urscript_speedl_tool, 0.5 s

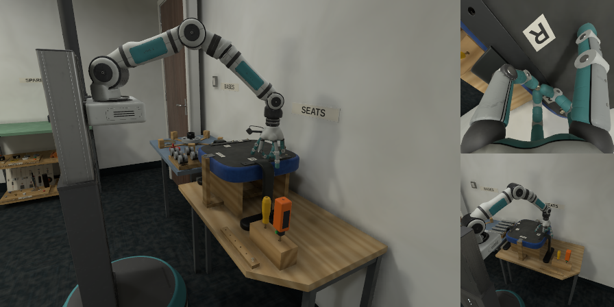R 178 348 1061, -2 100 3, 88 0 47, 6, tips 0 -11 132, 94 -31 143, 7 9 132, -6 9 132, -89 -29 145. Base. Camera 608, 0 30 96, 100 -1 0

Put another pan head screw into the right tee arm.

speedl(in_tool([0.000, 0.000, 0.007, 0.00, 0.00, 0.00]), a=5)
rq_move(255)
set_thumb([0.000, 0.000, 0.000])
set_index([0.000, 0.000, 0.000])
set_middle([0.000, 0.000, 0.000])
set_ring([0.000, 0.000, 0.000])
set_little([0.000, 0.000, 0.000])
set_base([0.000, 0.000, 0.000])
